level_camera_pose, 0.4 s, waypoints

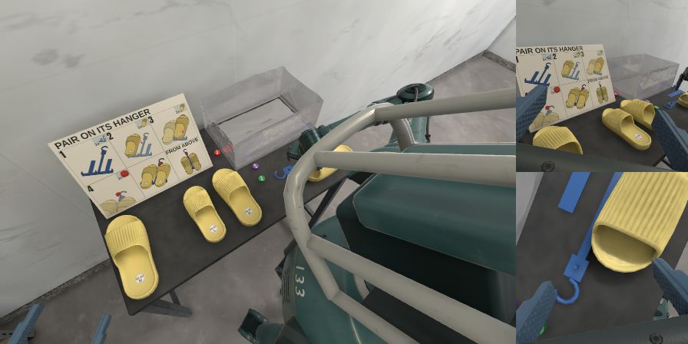R 196 722 506, 12 94 32, 93 1 -36, 101. L -317 516 13, 12 7 99, 99 12 -12, 110. Base. Camera 830, 3 84 54, 100 -4 0
R549680376512594532593501464101 L421629253512507599599512488110 B500500500

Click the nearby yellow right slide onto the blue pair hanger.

R520681361495593535599501512101
